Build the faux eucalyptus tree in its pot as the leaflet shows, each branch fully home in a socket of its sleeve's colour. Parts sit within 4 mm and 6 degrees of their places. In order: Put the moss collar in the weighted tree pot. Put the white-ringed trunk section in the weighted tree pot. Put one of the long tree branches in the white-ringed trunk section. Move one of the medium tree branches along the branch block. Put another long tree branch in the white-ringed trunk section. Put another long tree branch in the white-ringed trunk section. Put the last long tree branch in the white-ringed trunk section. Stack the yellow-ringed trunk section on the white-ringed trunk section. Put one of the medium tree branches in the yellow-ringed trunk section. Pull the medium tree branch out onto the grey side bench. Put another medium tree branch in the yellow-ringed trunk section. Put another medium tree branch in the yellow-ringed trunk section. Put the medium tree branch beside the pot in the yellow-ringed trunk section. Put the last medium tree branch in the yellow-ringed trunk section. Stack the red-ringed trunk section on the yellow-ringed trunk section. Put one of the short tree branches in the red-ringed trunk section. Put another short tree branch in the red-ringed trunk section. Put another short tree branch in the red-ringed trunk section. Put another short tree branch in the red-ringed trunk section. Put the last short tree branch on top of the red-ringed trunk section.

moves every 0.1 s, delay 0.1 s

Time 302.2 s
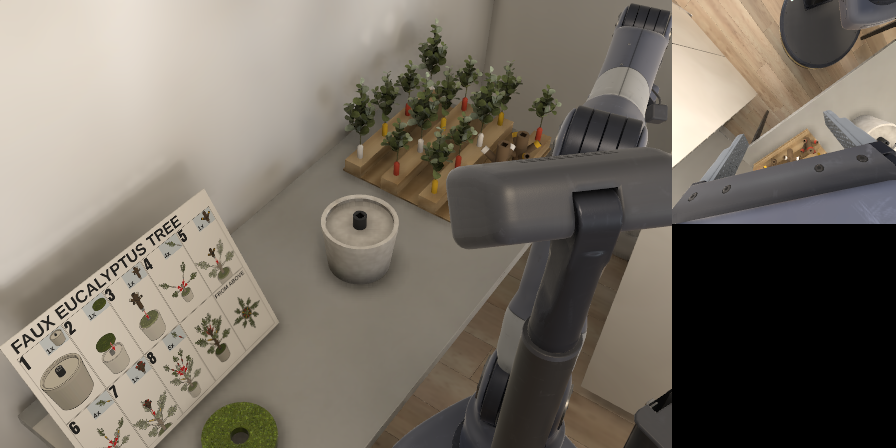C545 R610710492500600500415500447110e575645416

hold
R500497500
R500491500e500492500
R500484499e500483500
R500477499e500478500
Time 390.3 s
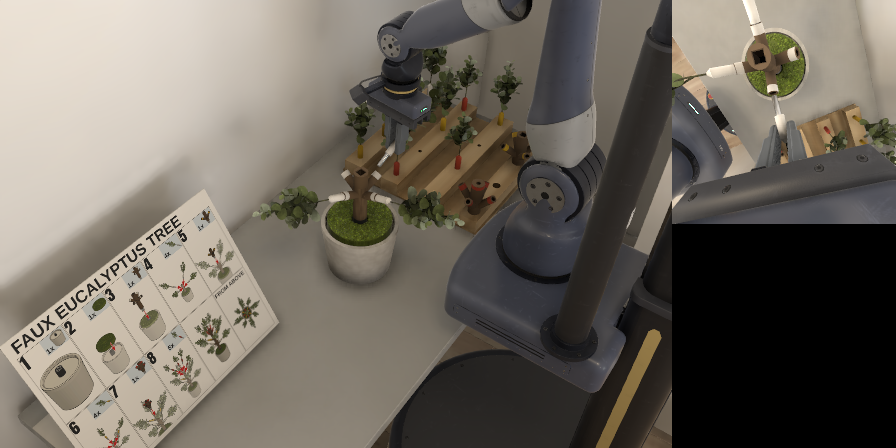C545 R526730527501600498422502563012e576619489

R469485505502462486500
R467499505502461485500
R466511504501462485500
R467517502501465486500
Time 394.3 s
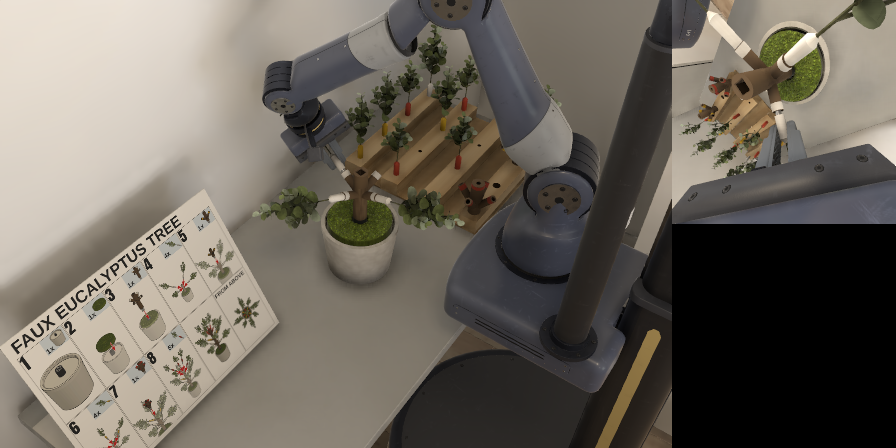C545 R500739523536590525419543460012e542632492

R503501498
R503501498
R503502498
R501500500
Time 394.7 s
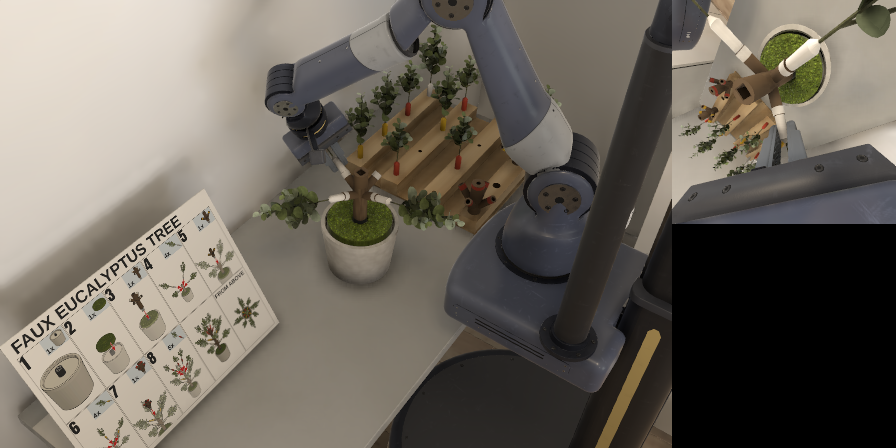C545 R501739522535590526419543460012e542632492

hold
hold
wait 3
R501499500500500500518
hold
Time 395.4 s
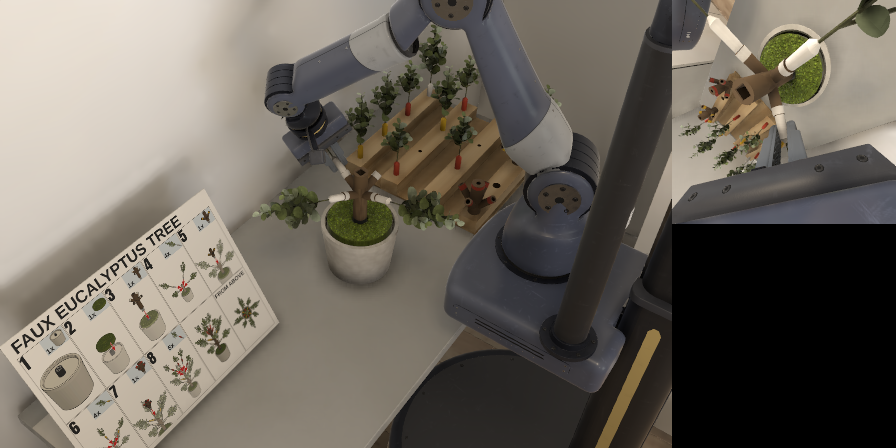C545 R501739523536590525419543460012e542632492

hold
hold
R500498500
R498493499
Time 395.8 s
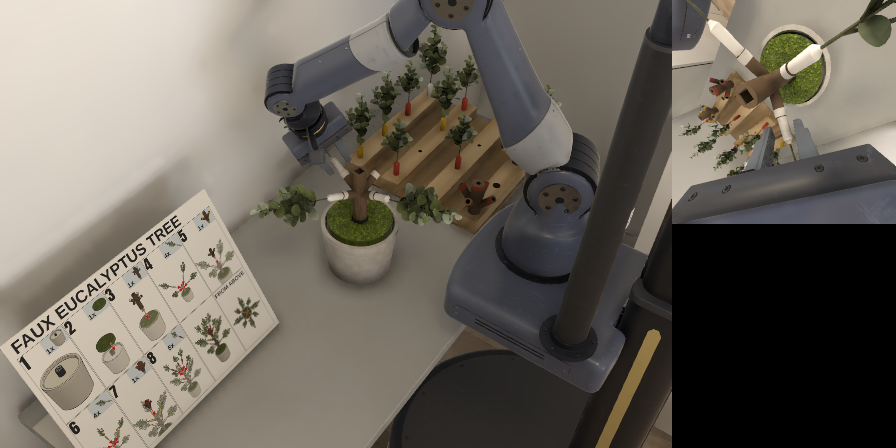C545 R501739522536590526419543460030e542632492

R498484498500500500540
R503473498499501500540
R512465502498501501540
R526462510496502502540
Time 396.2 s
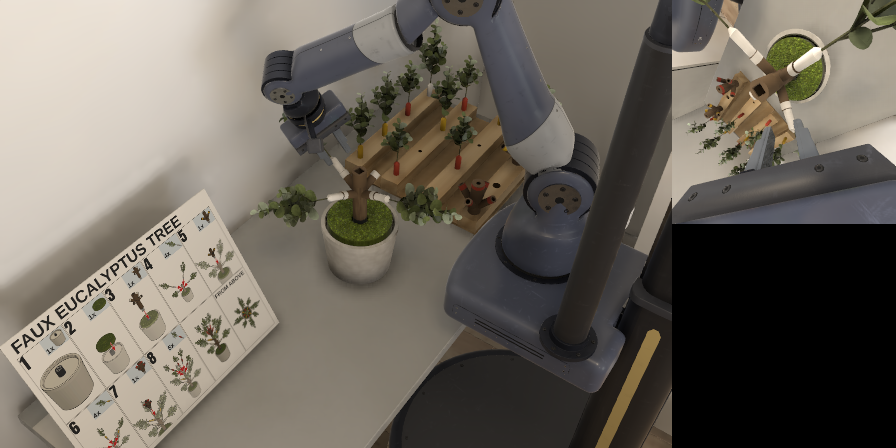C545 R502729522535590524419542460032e549628490

R535467519495503503540
R533475530494503505540
R527484540493503506540
R519493550494504507500
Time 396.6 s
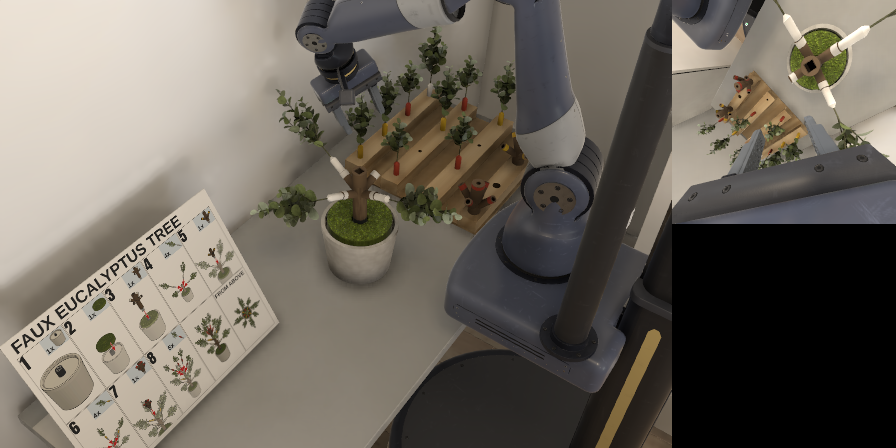C545 R515718534529595514414533460068e564622492

R515498558495504508500
R513501561497503508500
R513502563498503508500
R513502562500503507500
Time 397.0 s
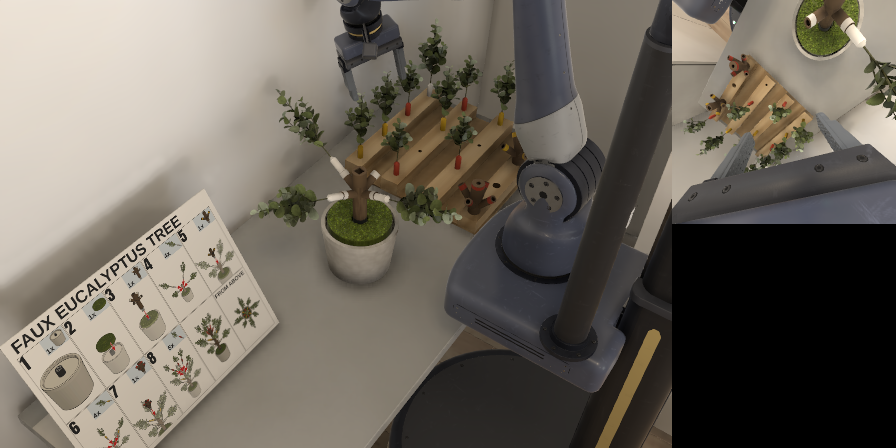C545 R521717560518598507409519464090e566624503

R514503563501503507500
R515505563501502507500
R516507564502502506500
R517508563503502506500
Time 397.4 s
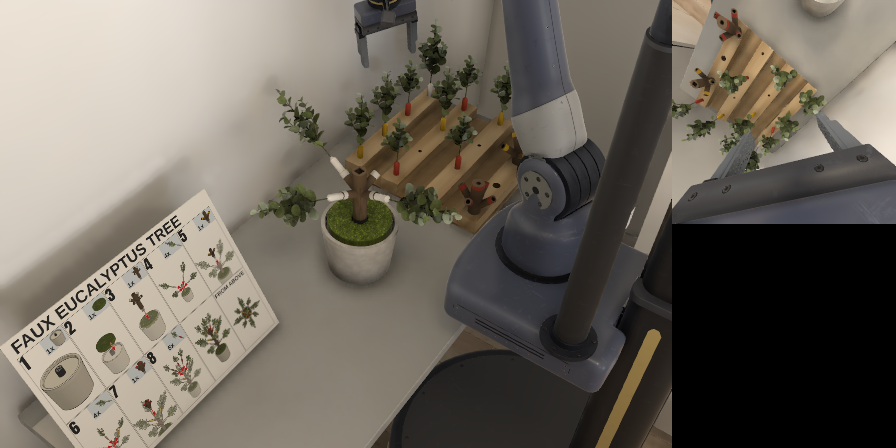C545 R528719587509599507406510467090e566630518

R519510563503502506500
R523511560504502505500
R527511558504501505500
R530511555504501505500
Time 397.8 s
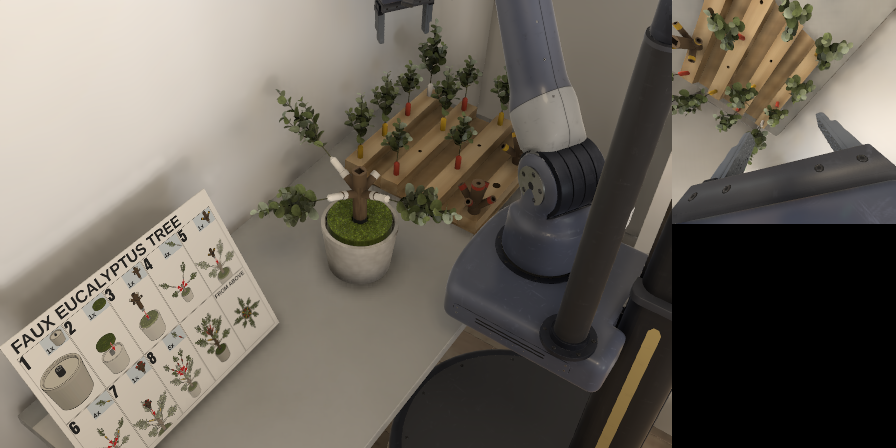C545 R538724614501599511405504470090e568639533

R533512551505502504500
R531511543505502503500
R528508535504501502500
R521506524503501501500
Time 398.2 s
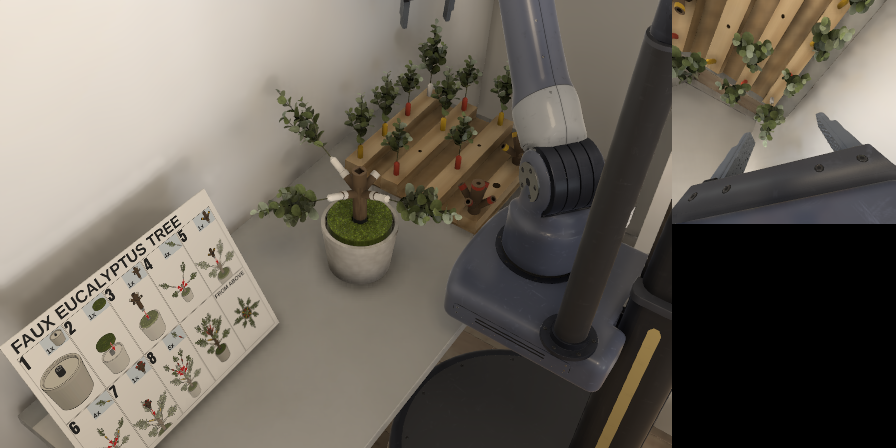C545 R552728633496599517404501472090e574647545

R514504515502501501500
R507502507
R504500503501500500500
hold
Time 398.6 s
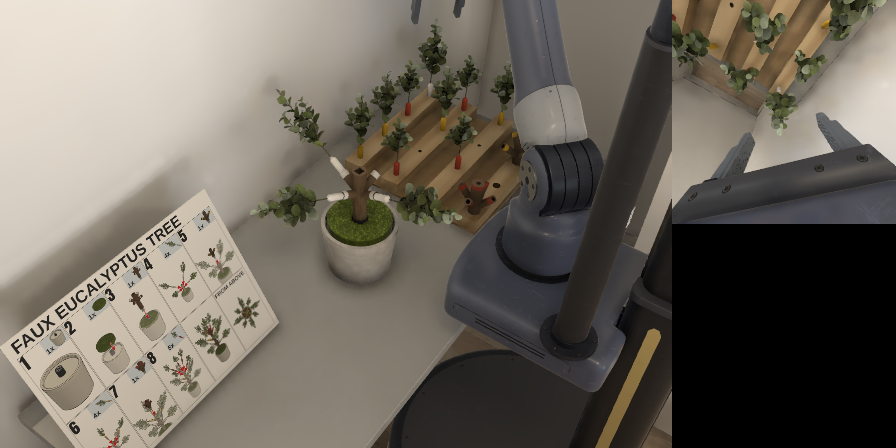C545 R556730638495598518404500473090e576650547

hold
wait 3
R500499498
hold
R500499498
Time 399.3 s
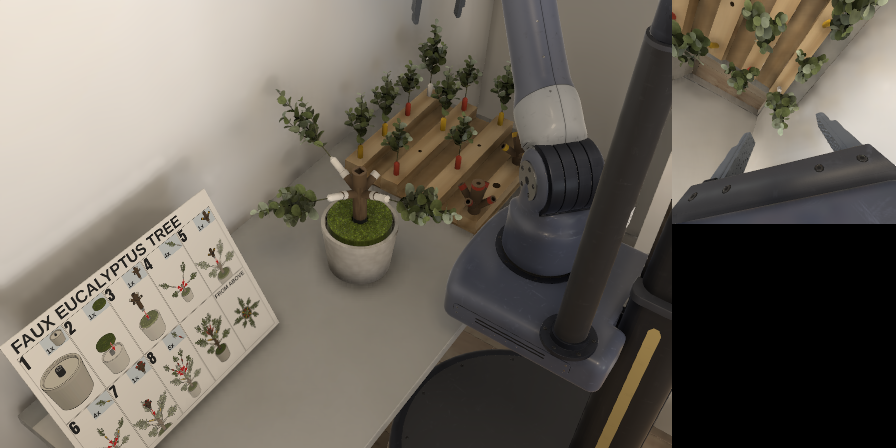C545 R556730638496598519404501473090e576650547

hold
R500499499
hold
R500505500
R499513502
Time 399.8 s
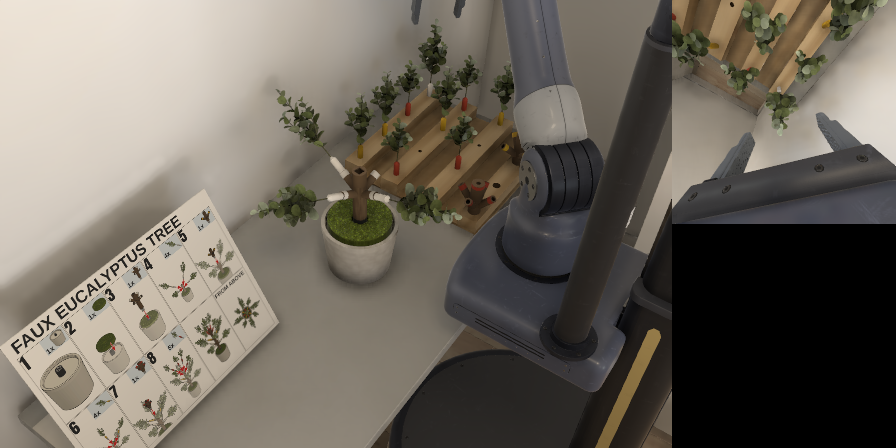C545 R556730638495598519404501473090e576650547

R498524504
R497534506501499501500
R497538507
R498535506
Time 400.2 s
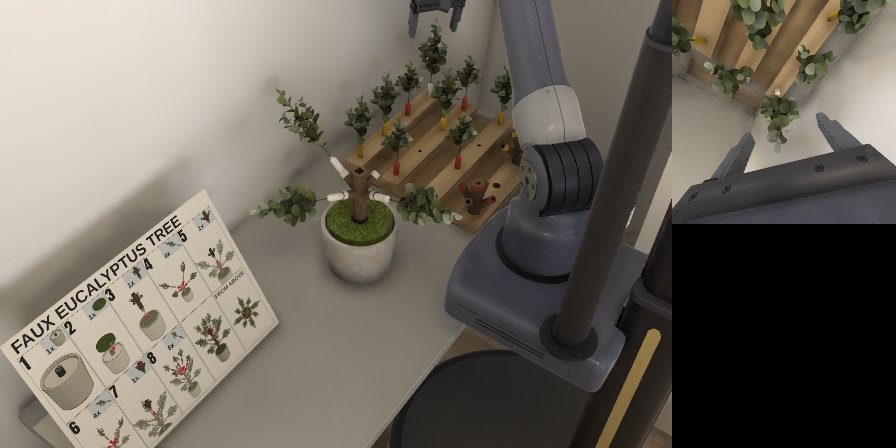C545 R555744640495598519404500472090e575656552

R498524504
R499513502500500500460
R500504500500500500460
R501500499500500500460
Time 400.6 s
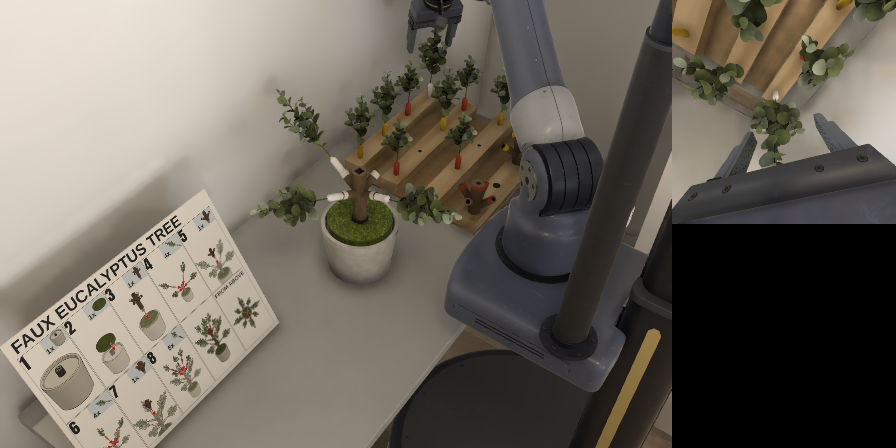C545 R554751642495598519404500472075e574661555

R501499499501500500460
R500499499501500500460
R500499499500500500460
R500499499500500500490
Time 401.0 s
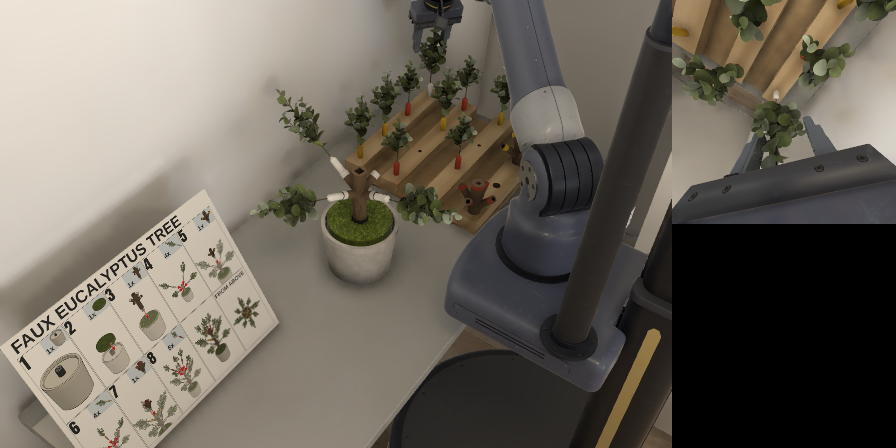C545 R554751642495598520404500472055e574660555

R500496499500500500490
R500492499500500500490
R500484499
R501477499
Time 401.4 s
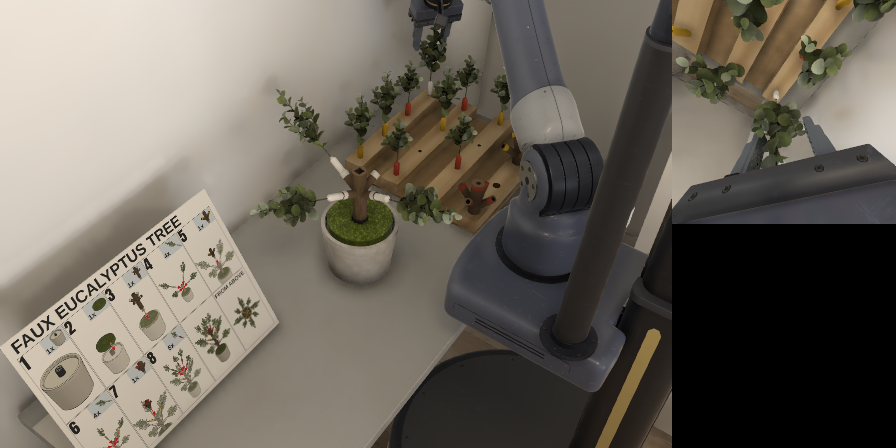C545 R554749642495598519404501472054e574660554

R501466495499501501500
R500456489497501502500
R500447481495502504500
R500442474493502505500
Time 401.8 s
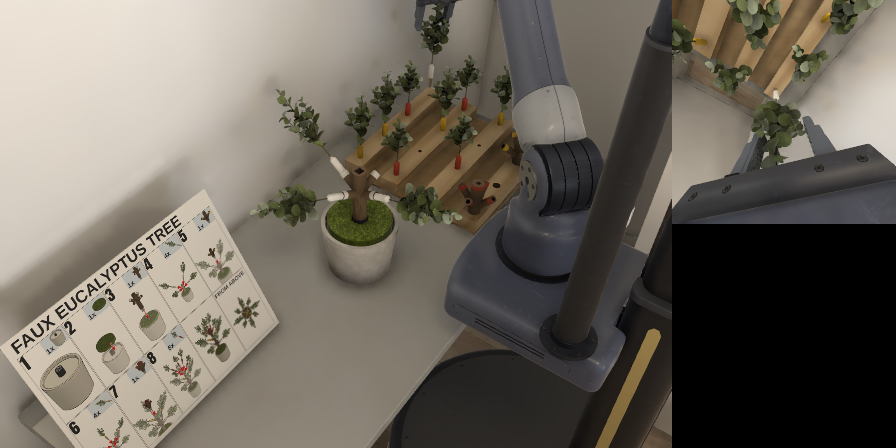C545 R554730638492598516404496474054e576651548

R499447462490502506500
R498460451487503508500
R497477441484504510500
R496491433482504511500
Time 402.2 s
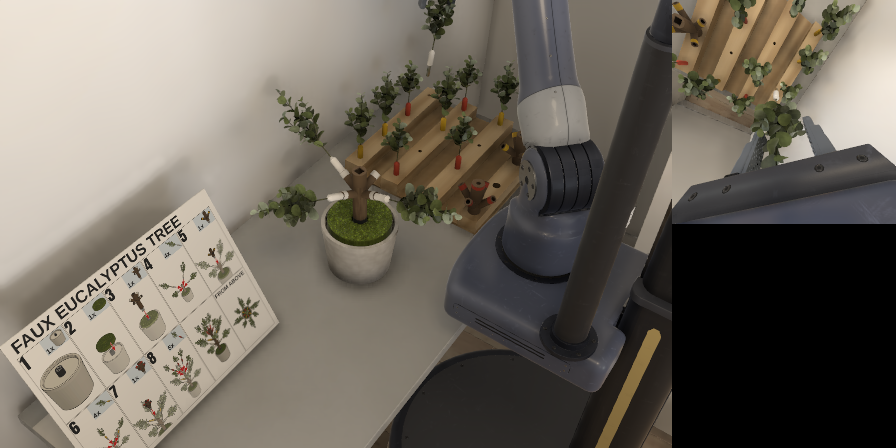C545 R553713618481598499404481480054e580639537

R495503429481504512500
R495510429481504513500
R494511428481504514500
R494509429482505514500
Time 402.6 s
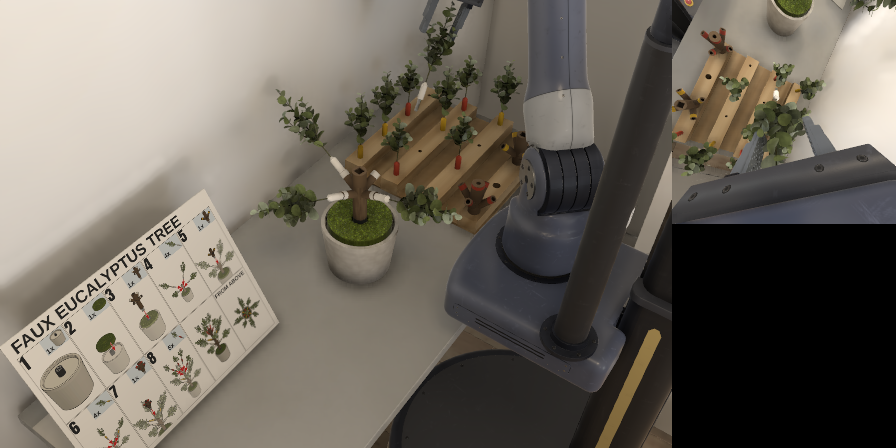C545 R550716588462589476409460494054e584630526

R493506429483507514500
R492503430483508513500
R492501435484508512500
R493500444487507511500
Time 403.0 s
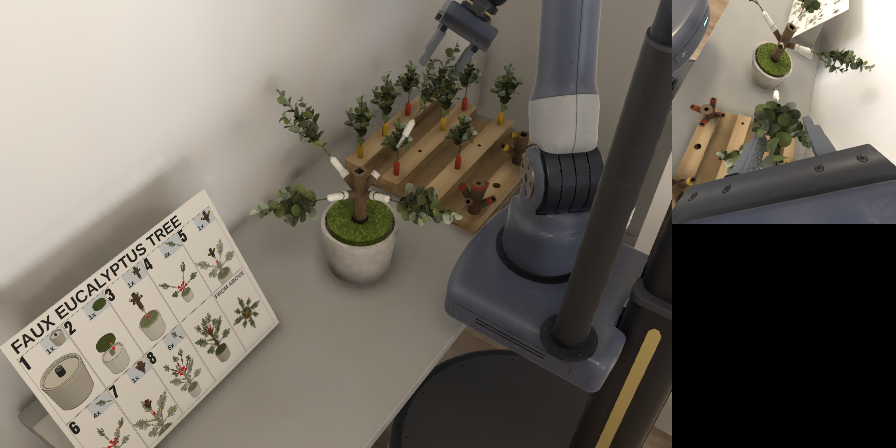C545 R547718559442572462419444515054e587624514

R494499455490506509500
R496498469492505506500
R498499481495503503500
R499500491
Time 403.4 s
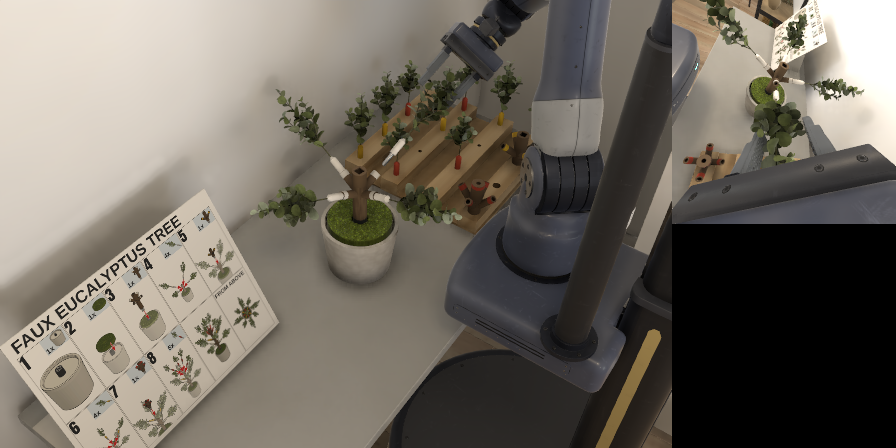C545 R545717545433562459426438528054e589622508

R499500497499500501500
hold
hold
hold
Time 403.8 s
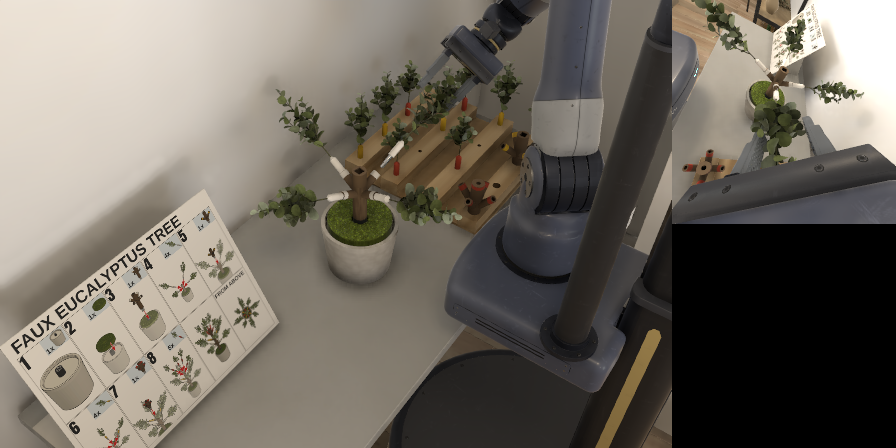C545 R545717544432561459427438528054e588622509

hold
hold
hold
R501500500
hold
R500500500
hold
R500500500
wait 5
R500500499
R499501498501501499500
R499501497
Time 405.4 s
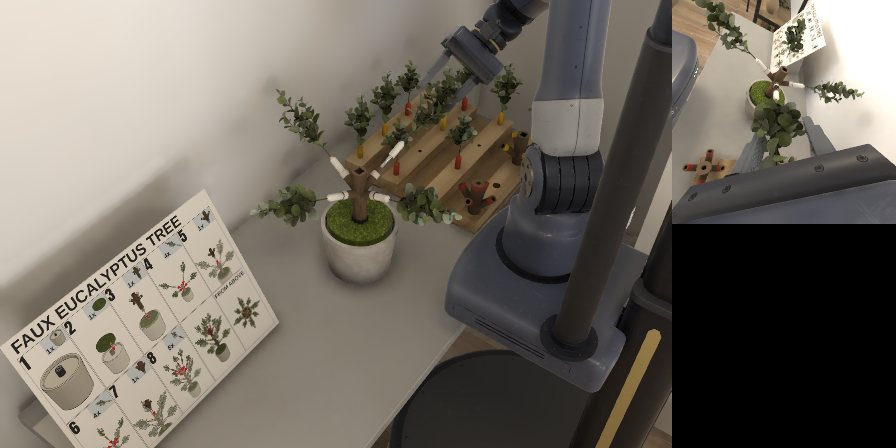C545 R545718544433562459427438528054e588622508

R499500496
R498500497
R497501497
R498502498
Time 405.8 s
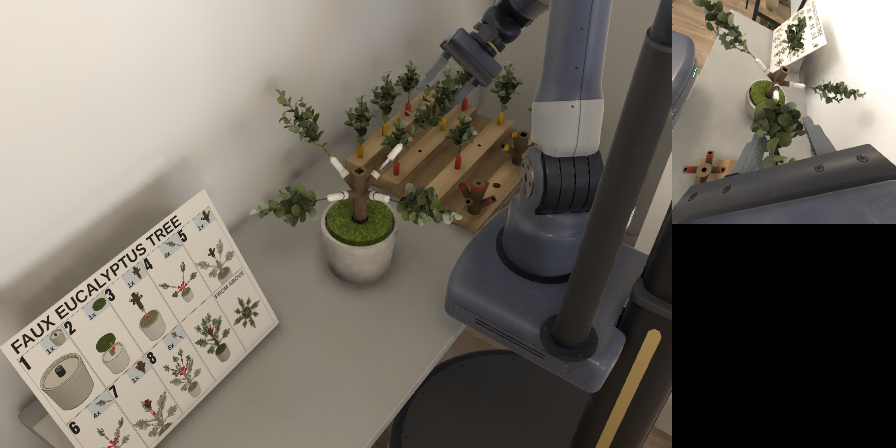C545 R544718543433562460426439528054e588622507

R498503498
R498503498
R498502498
R498502497
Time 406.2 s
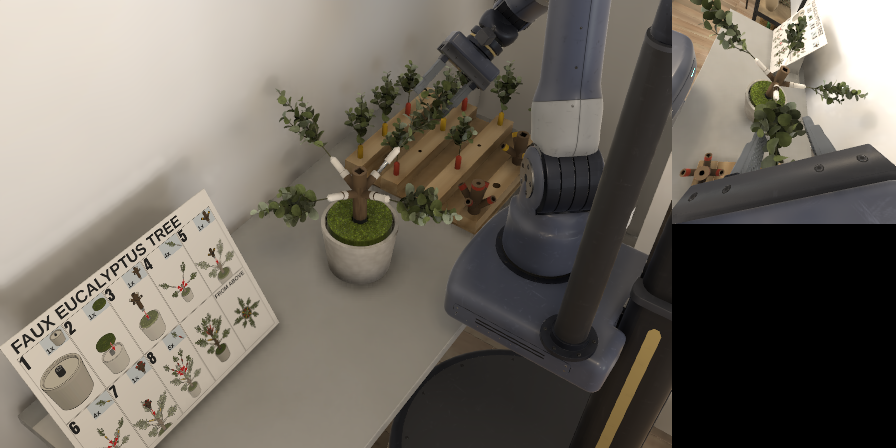C545 R543719542432562460427438529054e588622508

R497502497
R496502497
R496502496
R497503496
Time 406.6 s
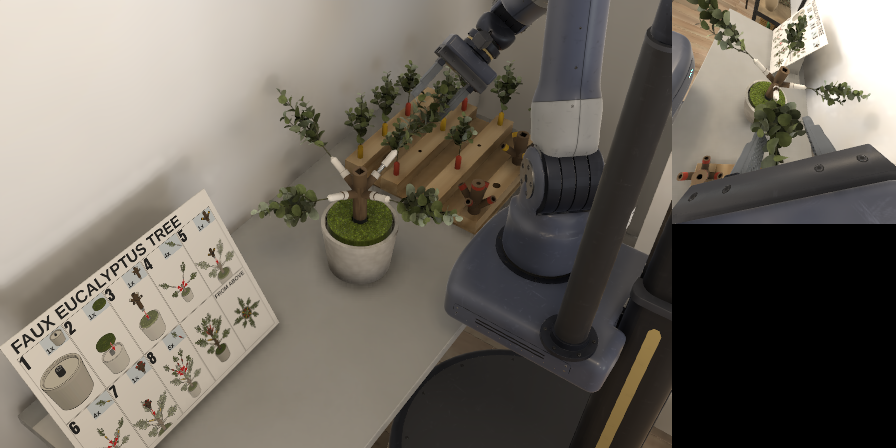C545 R541720540433562460426439529054e587622508

R497503497
R497503497
R496502496
R497502497
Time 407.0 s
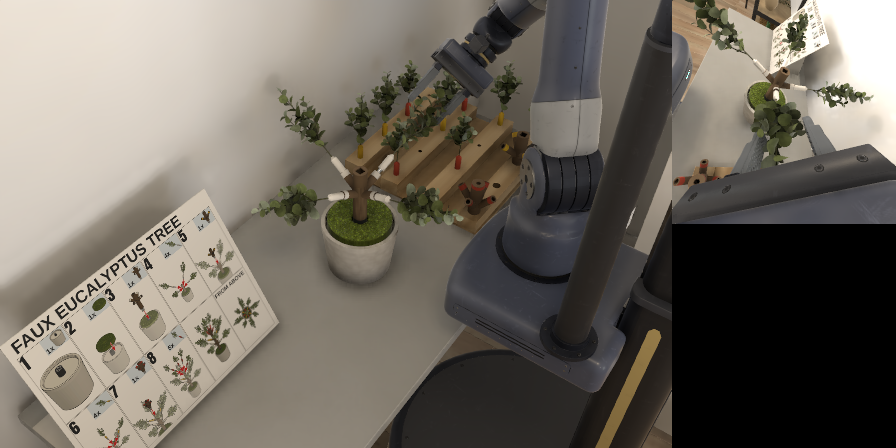C545 R539722539432562460427438529054e587622508

R498502497
R498502498
R497502498
R498502498
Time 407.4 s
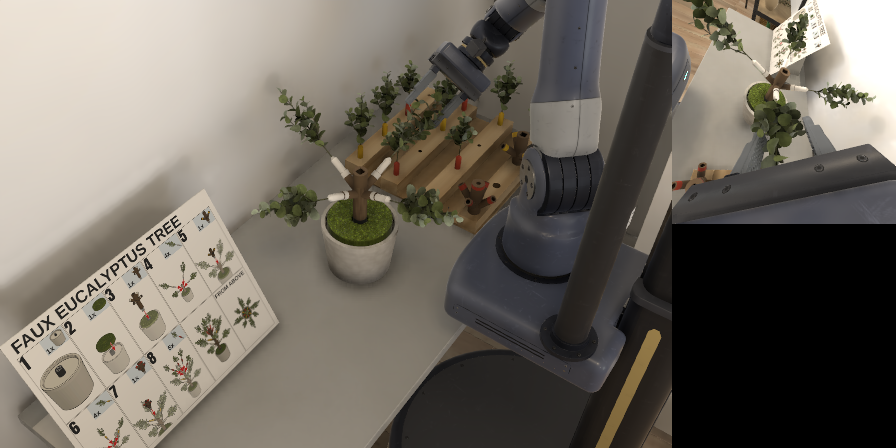C545 R538722538432562460427438529054e586622508

R501500500
hold
hold
hold
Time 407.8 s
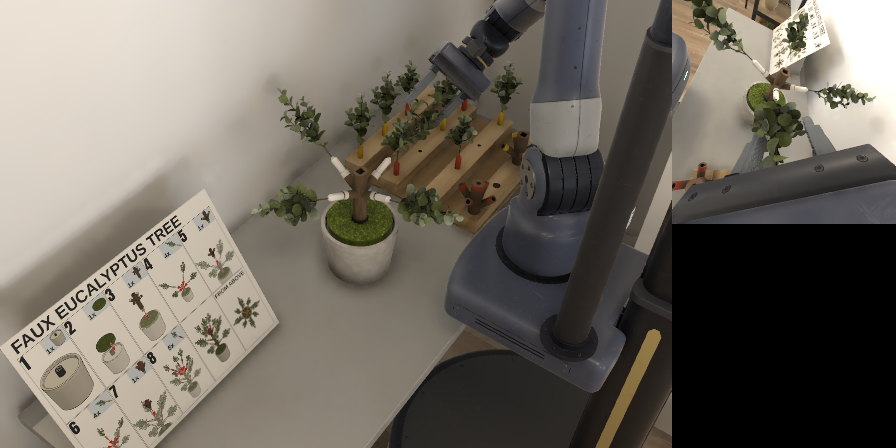C545 R539722538432562460427438529054e586622508

hold
hold
R500500500500500500538
hold
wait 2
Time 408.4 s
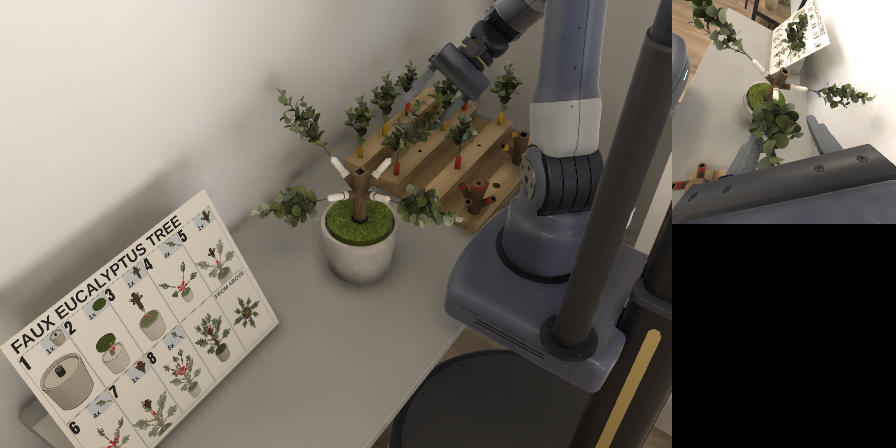C545 R539722538432562460427438529073e586622508

hold
hold
R502498501
R506494503
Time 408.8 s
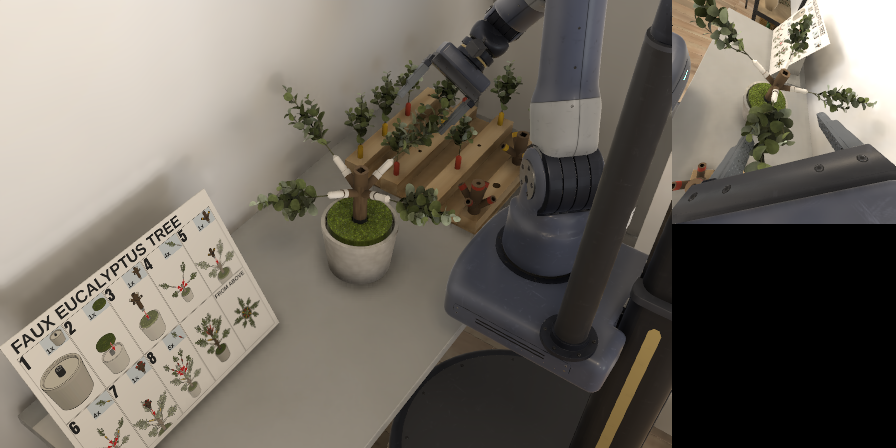C545 R539722538432562460427438529092e586622508

R513488507
R522480512
R528476517500501499460
R532476520500502495460
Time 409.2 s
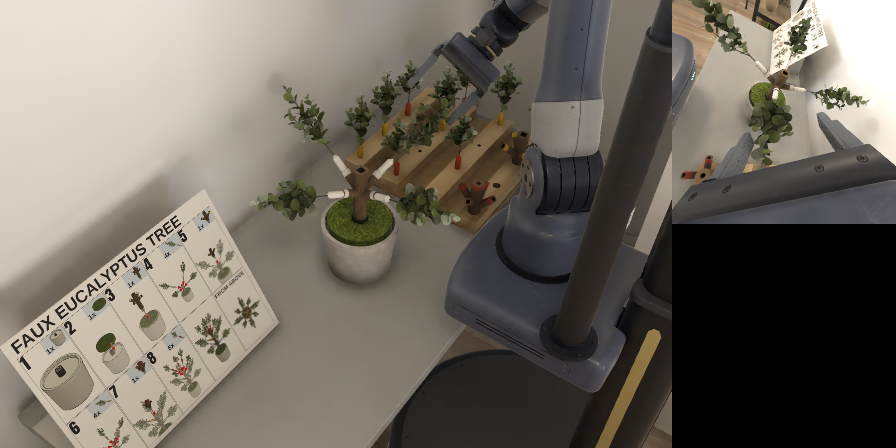C545 R546716542432562460427438529092e590621505

R535489523500505489460
R537514525500510481466
R538536527500513475500
R538548526502514474500
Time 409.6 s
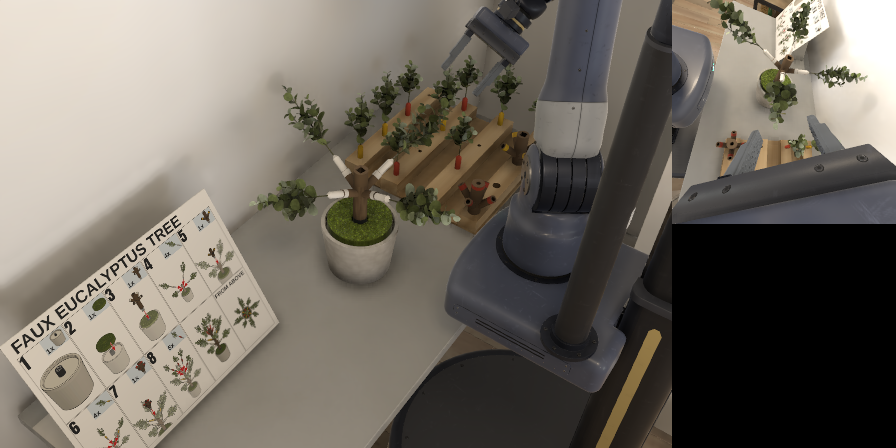C545 R561716552443575467419455537057e592621506

R539552526504513476500
R542553525505511477500
R544551525506510477500
R544547525508510478500
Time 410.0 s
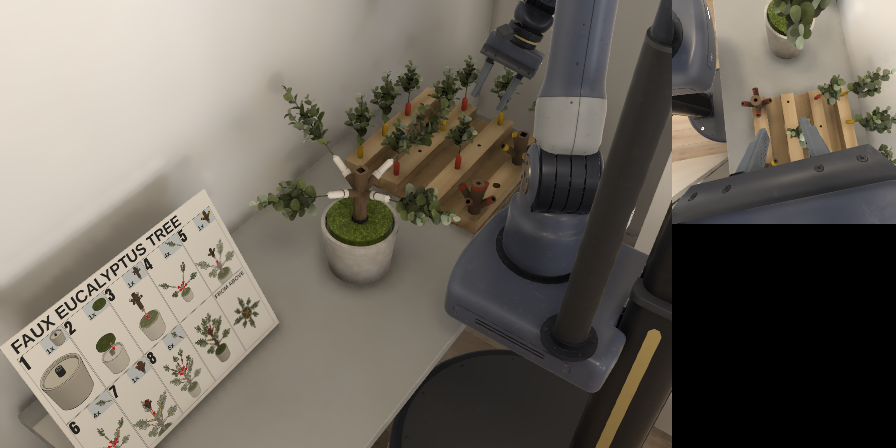C545 R577735562464590478416479550046e593624514

R543543525510508479500
R539538523510506482500
R531530519510504486500
R521521514508503490500
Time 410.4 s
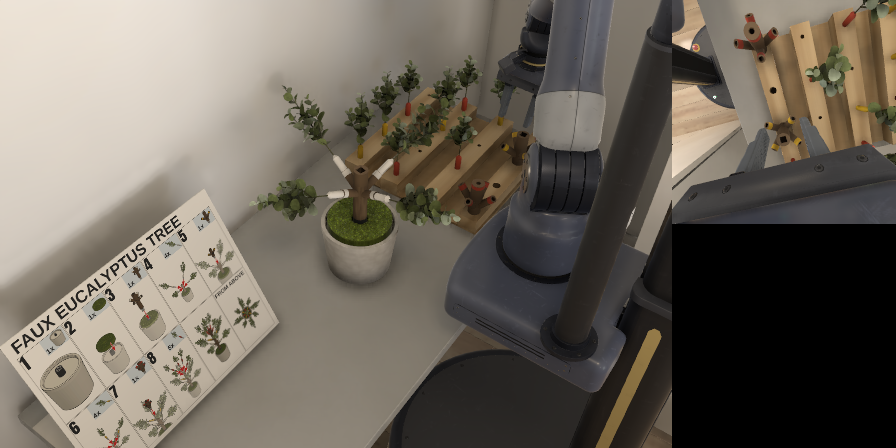C545 R595753573490599492419496558046e596630525

R513513509505502494500
R506507504503500497500
R502502502
hold
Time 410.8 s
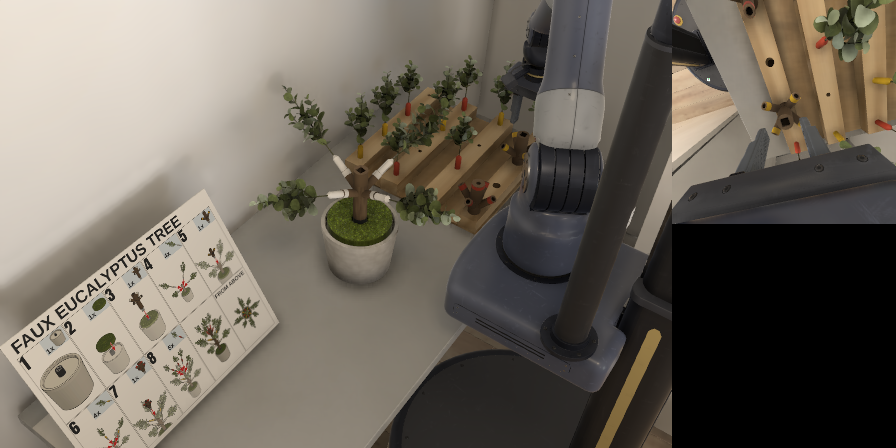C545 R602760577499600500420499560046e597632529

R500500500
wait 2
R500504499
R500510500
R500517500
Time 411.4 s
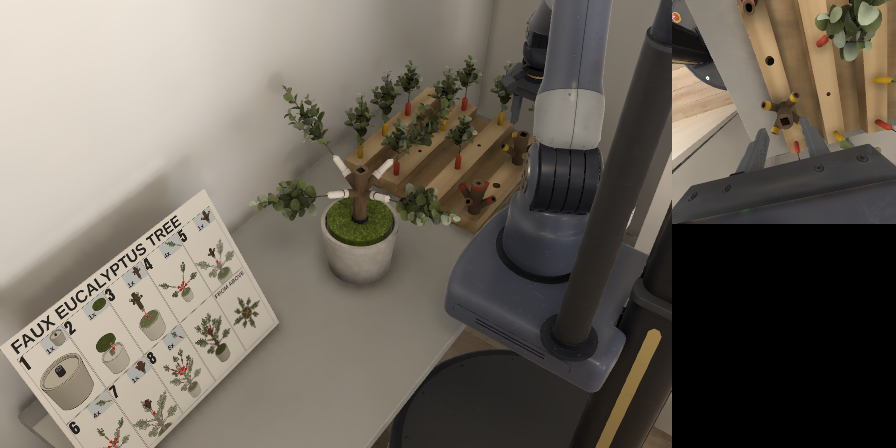C545 R602761577500600500420499560046e597633530

R499521501500500499500
R499522500
R499519500
R500512500501500500500
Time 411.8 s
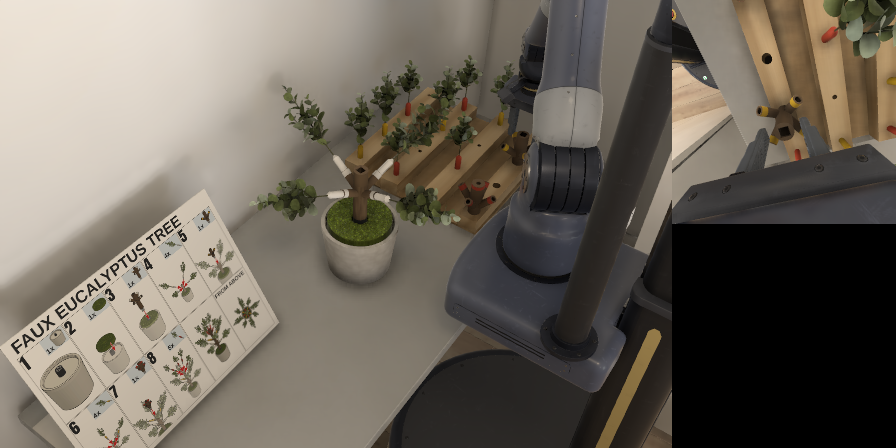C545 R601769578500600500420500560046e597637536

R500505500501500500460
R500501499500500500460
R500500499500500500460
R500499500500500500467
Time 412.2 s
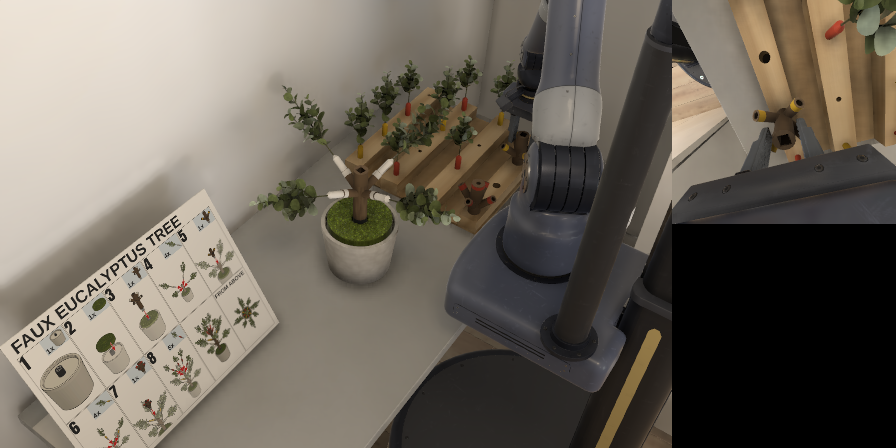C545 R601772578500600501420500560033e597639538

hold
hold
hold
R500496500
R500491500
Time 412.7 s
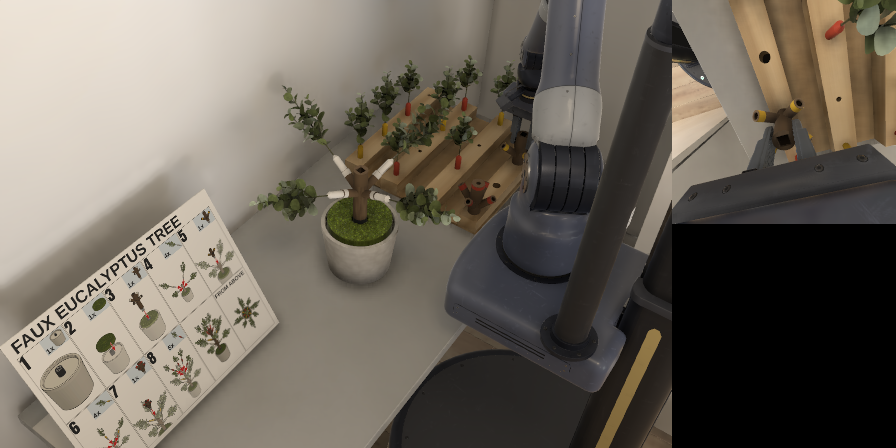C545 R601772578500600500420500560026e597639538

R500483499
R498476499
R491470503502497500500
R481467506503494500500
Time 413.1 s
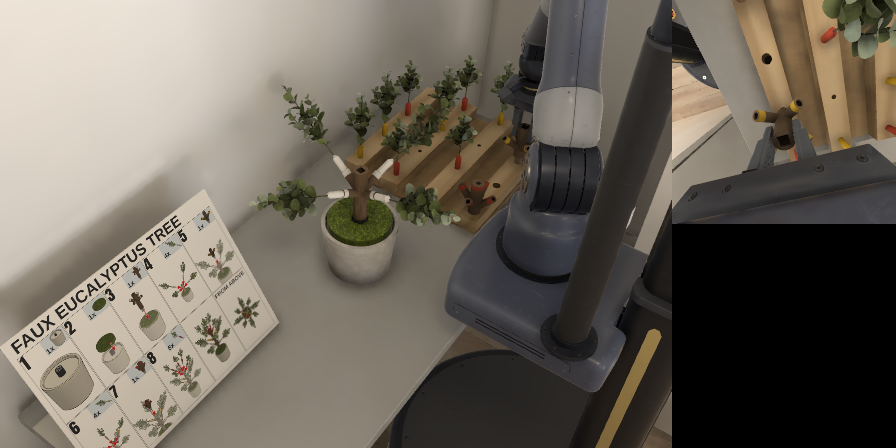C545 R601764578500600501420500560026e595634531

R467461508504490500500
R456458508506487500500
R451456505507486500500
R451457501506485501500
